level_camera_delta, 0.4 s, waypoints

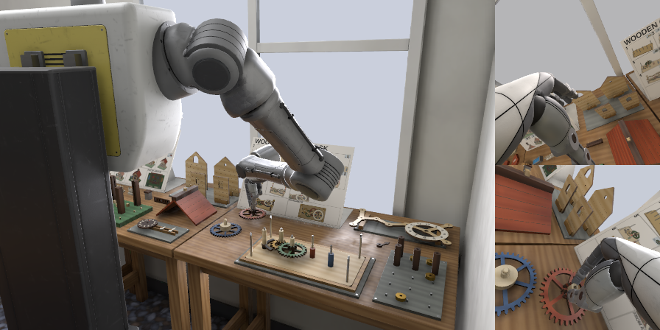R 8 541 1287, 0 100 0, -27 0 96, 0, tips 17 38 134, 18 62 135, 7 48 69, -11 45 61. L -286 237 1386, 0 100 0, -33 0 -94, 104, tips 9 10 133, 25 -112 135, 6 -113 135, -11 -113 131. Base. Camera 607, -1 29 96, 100 2 0

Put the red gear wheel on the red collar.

R500487501500500500499t501515495i502486494m500500499r499502499 L500500500 B500500500
